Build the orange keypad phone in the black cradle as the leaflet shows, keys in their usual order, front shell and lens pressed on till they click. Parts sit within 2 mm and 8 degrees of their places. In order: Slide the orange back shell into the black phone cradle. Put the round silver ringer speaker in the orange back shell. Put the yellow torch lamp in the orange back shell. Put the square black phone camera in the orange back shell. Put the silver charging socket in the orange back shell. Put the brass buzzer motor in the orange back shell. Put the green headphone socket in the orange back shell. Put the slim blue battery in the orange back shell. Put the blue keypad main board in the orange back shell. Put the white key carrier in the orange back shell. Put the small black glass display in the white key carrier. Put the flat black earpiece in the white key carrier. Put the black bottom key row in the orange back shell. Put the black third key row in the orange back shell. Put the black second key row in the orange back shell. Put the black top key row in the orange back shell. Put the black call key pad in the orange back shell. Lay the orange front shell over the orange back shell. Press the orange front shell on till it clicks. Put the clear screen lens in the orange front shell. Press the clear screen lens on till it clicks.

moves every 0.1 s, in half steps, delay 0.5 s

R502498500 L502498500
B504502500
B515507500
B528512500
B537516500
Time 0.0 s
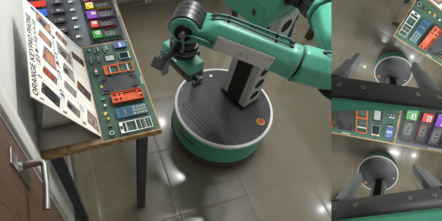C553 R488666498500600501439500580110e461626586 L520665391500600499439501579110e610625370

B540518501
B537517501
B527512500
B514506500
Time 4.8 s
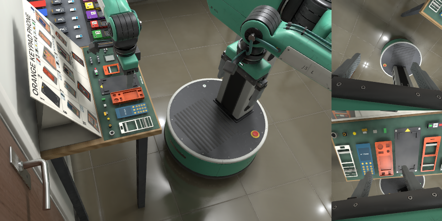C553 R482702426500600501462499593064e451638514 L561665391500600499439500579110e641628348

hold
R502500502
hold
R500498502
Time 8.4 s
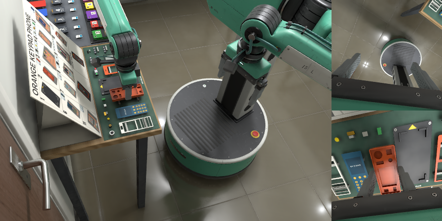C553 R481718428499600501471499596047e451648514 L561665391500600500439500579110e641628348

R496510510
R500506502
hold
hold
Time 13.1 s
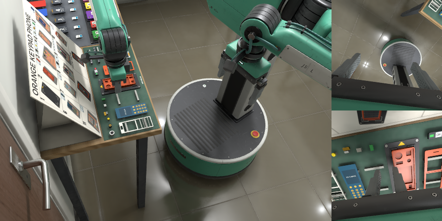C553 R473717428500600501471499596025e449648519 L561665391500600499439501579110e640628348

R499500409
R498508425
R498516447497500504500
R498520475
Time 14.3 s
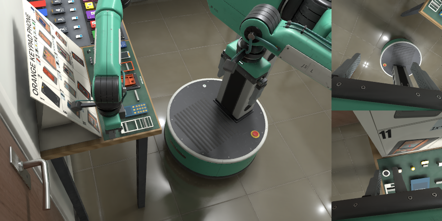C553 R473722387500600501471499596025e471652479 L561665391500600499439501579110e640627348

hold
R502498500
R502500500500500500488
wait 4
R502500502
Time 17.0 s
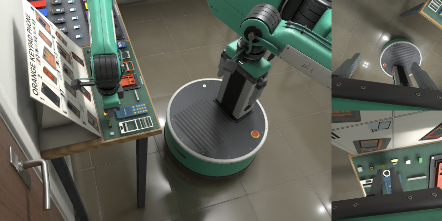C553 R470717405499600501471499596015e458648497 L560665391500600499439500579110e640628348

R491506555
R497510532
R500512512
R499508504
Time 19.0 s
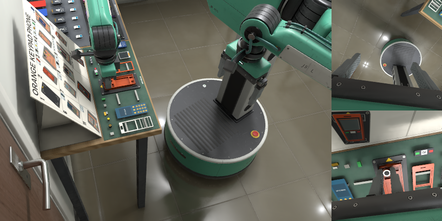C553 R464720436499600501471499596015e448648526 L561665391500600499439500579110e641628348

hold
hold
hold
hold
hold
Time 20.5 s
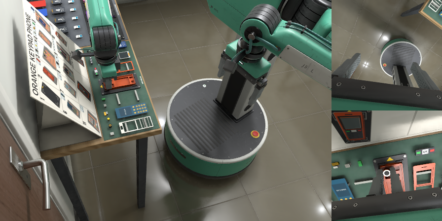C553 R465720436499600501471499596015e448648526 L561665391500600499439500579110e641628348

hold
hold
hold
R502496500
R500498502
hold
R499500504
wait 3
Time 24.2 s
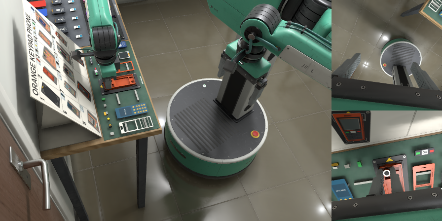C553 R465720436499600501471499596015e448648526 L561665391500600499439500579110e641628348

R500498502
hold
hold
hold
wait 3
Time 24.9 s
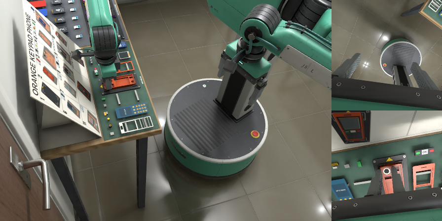C553 R465720436499600501471498596020e448648526 L561665391500600499439500579110e641628348

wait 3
R502488498
R504480490
R505482468
R507490442500500498497
R511496421
R513500409498500500500
R514500403
R511500407498500500500
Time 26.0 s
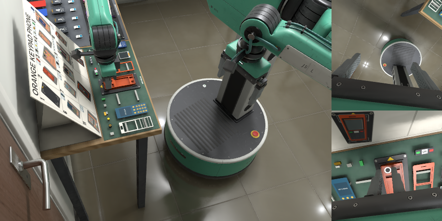C553 R465718435499600501471499596020e448647525 L560665391500600499439501579110e641628348

R511508423
R507518444
R503520472498500500500
R501516492
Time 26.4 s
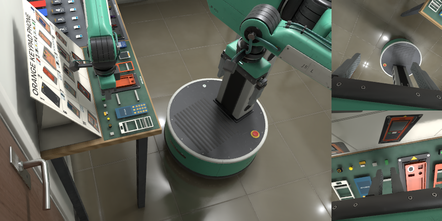C553 R467717419500600501471499596017e452648510 L560665391500600499439501579110e641628348

R500508502
hold
hold
hold
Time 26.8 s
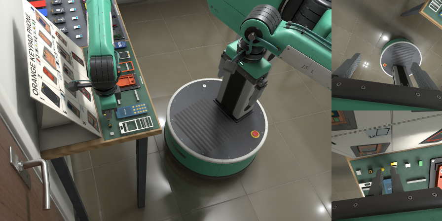C553 R469720402501600501471499596017e460651494 L561665391500600499439500579110e640628348

hold
hold
hold
hold
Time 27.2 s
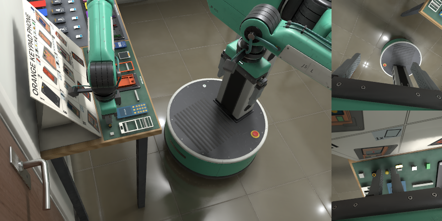C553 R469722401501600501471500596017e461652493 L561665391500600499439500579110e640628348

hold
R499496504
R498496502500500500491
hold
R500500502
R502500502500500500497
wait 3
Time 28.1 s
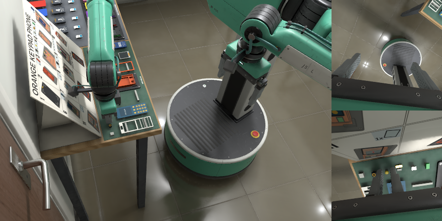C553 R469722401501600501471500596007e461652493 L561665391500600499439500579110e641628348

hold
R501502504
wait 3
R502498502
R501494504
R501484504
R499476508
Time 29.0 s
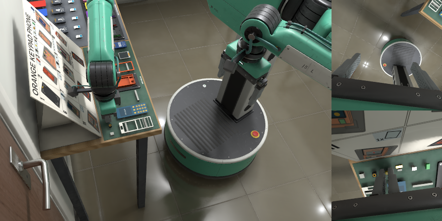C553 R469722401501600501471500596007e461652493 L561665391500600499439500579110e640628348

R499476530
R497484554
R496492576
R496496588e466492573
R497498593e469492580
R497496593e473494579
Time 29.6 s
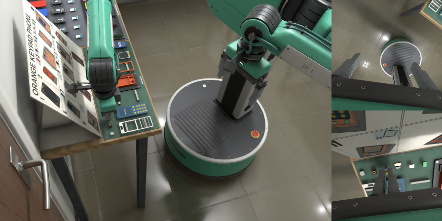C553 R469719402501600501471500596007e461651493 L561665391500600499439500579110e640628348

R497498593e477496579
R495500590e482500576
R496502576500500498500e485498566
R499508559 Le496506499
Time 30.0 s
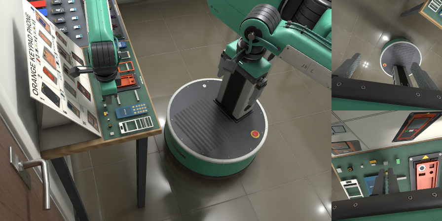C553 R468717418500600500471500596007e454648507 L560665391500600499439500579110e640627348

R499510532
R500510512
hold
hold
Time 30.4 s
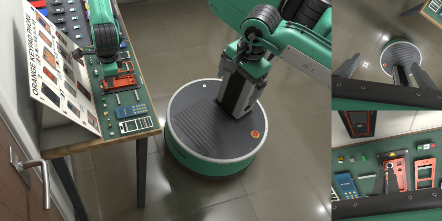C553 R467717437500600500471500596007e448647525 L561665391500600499439500579110e641627348

hold
hold
hold
hold
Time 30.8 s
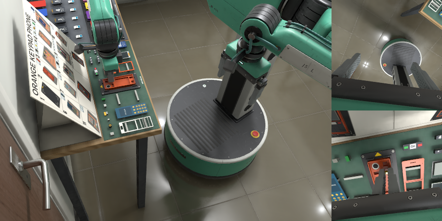C553 R466720443501600500471500596007e447647532 L561665391500600499439500579110e641627348

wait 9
R502500502
hold
R500500502
hold
hold
hold
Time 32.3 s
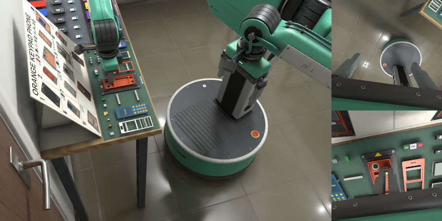C553 R466720442501600501471500596007e447647532 L561665391500600499439500579110e641627348

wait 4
R500498502
R498498502
R500498502
R504500503
hold
hold
hold
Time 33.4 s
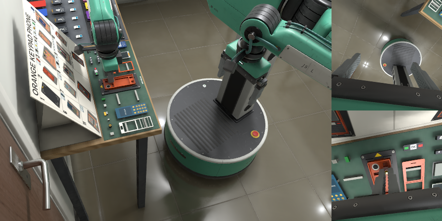C553 R466720442501600501471500596007e447647532 L561665391500600499439500579110e641627348

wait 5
R499498504
R500498502
R502498500
hold
hold
hold
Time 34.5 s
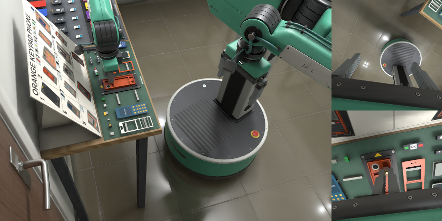C553 R466720442501600501471500596007e447647532 L561665391500600499439500579110e641627348

hold
hold
hold
hold
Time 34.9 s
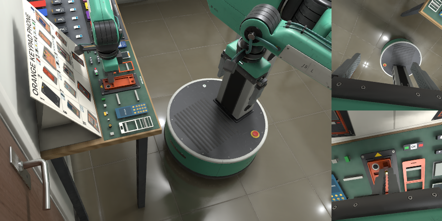C553 R467720442501600501471500596007e447647532 L561665391500600499439500579110e641627348

R500498502500500500507
hold
hold
hold
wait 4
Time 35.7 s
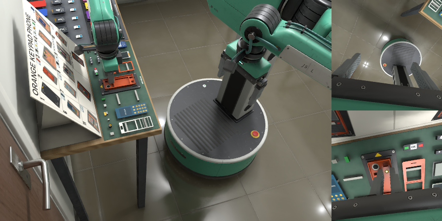C553 R466720442501600501471500596014e447647532 L561665391500600499439500579110e641627348

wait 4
R500488498
R502480490500500500505
R504482464
R508492438
R510496416
R510498402
R510498398500500502500
R510498400
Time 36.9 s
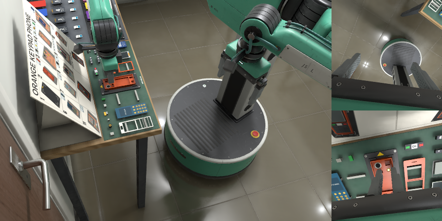C553 R466718440501600501471500596019e447646531 L561665391500600499439501579110e641627348

R510498400
R510500402
R507510418
R506518440498500502500
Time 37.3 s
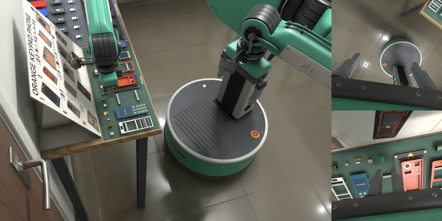C553 R468717421502600501471499596019e451647515 L560665391500600499439501579110e641627348

R503520470
R499516492
hold
R499500504
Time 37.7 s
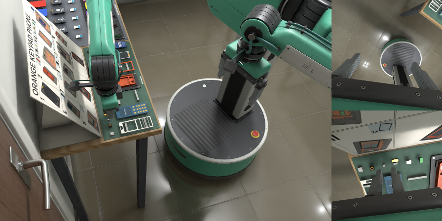C553 R471718400502600502471499596019e460649494 L561665391500600499439501579110e641627348

hold
hold
hold
hold
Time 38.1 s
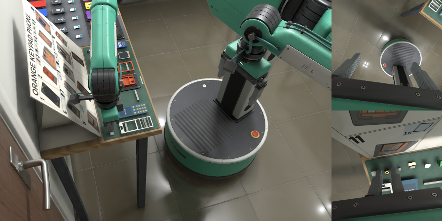C553 R471722394501600501471499596019e465651486 L561665391500600499439501579110e640627348

hold
hold
hold
hold
R500498502500500500490
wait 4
R500500502
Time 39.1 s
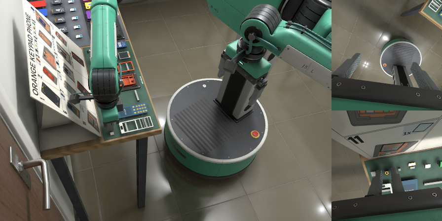C553 R471722394501600501471499596019e465652486 L561665391500600499439500579110e640627348

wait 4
R501488504
R500478510
R495474534
R492478562
R486486585
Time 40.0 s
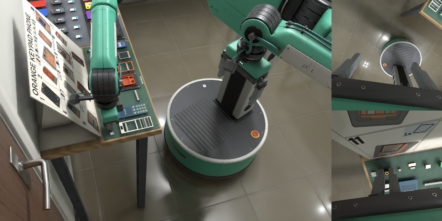C553 R471722394501600501471499596009e466652486 L561665391500600499439500579110e640627348

R484492597
R483498603
R483498605
R483498605502500500500
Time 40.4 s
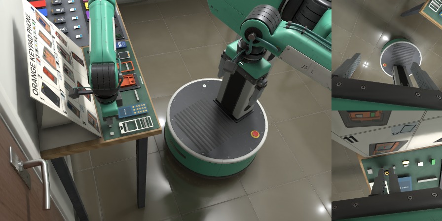C553 R470719398501600501471499596009e463650489 L561665391500600500439500579110e640627348

R484500601
R486504589
R489506569
R494510539
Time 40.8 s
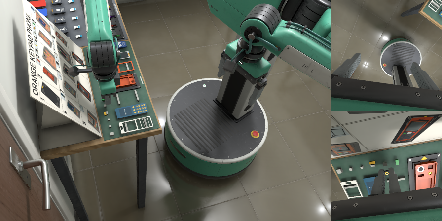C553 R467717419500600500471500596009e453648507 L561665391500600499439500579110e641627348

R497512516
R502508502
hold
hold
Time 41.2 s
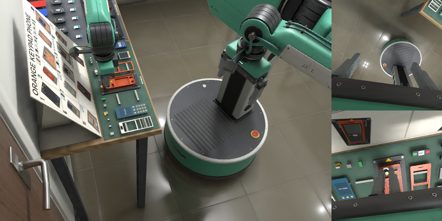C553 R463718438500600501471499596009e448647527 L561665391500600499439500579110e641627348

hold
hold
hold
hold
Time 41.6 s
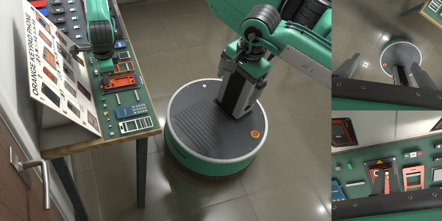C553 R462720441500600501471499596009e447648531 L560665391500600499439500579110e641627348

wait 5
R502500502
hold
hold
R500500502
hold
R500498502
hold
hold
hold
hold
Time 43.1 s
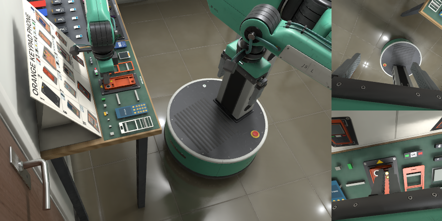C553 R463720441500600501471499596009e447648531 L561665391500600499439500579110e641627348

hold
hold
hold
hold
R500500502
hold
hold
R502498502
hold
R502498502
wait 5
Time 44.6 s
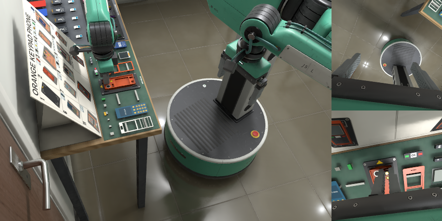C553 R462720441500600501471499596009e447648531 L561665391500600499439500579110e641627348

R502498502500500500505
hold
R502498500
hold
hold
R500498502
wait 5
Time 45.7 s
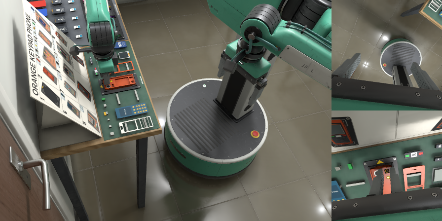C553 R463720441500600501471499596014e447648531 L561665391500600499439500579110e641627348

hold
hold
hold
R500494502
R500490500
R500494500
R502502502
R502504502500500500486
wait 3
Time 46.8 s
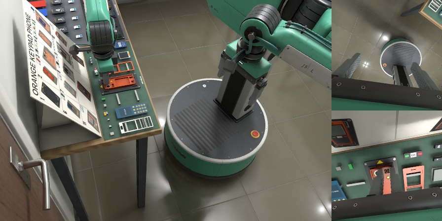C553 R462720441500600501471499596014e447648531 L561665391500600499439500579110e641627348

hold
hold
hold
hold
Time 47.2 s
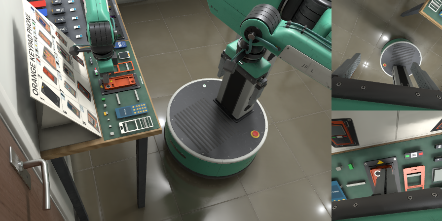C553 R462720441500600501471499596000e447648531 L560665391500600499439500579110e641627348

R500504502
R500506502
R502506502
R502508502
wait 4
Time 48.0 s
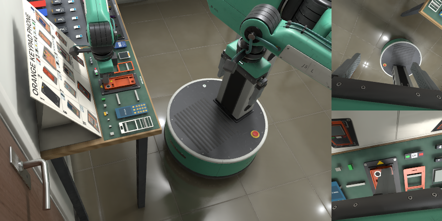C553 R462720441500600501471499596000e447648531 L561665391500600499439500579110e641627348

hold
R503508505
R505508505
R507508505
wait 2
R505504505
R505500505
R506494503
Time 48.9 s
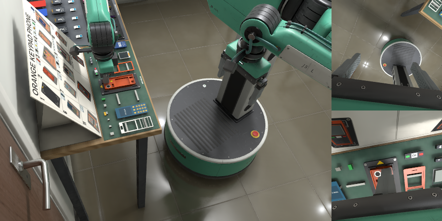C553 R462720441499600501471499596000e447648531 L561665391500600499439500579110e641627348

R502484502500500498516
R502486502
hold
R500498502
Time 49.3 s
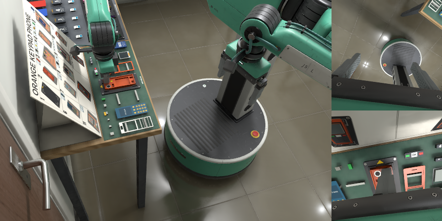C553 R463720441499600501471499596000e447648531 L561665391500600499439500579110e641627348

hold
hold
hold
hold
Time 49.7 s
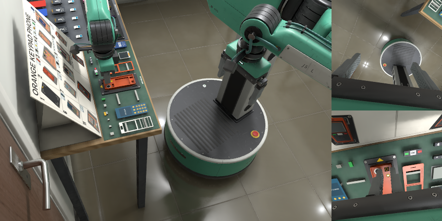C553 R463719441500600502471499596016e447648531 L561665391500600499439500579110e641627348

hold
hold
R504504501
R504508501
R504508501
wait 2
R500498502500500500484
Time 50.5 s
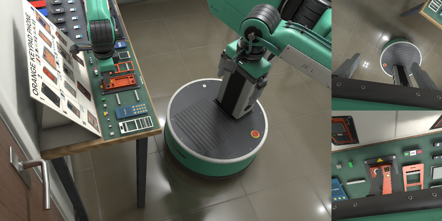C553 R463719441500600502471499596016e447648531 L561665391500600499439500579110e641627348

hold
R502498502
hold
hold
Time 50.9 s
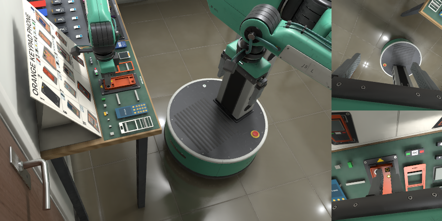C553 R464720441500600502471499596016e447648531 L560665391500600499439500579110e641627348

hold
R500500502
R500502502
R502504502
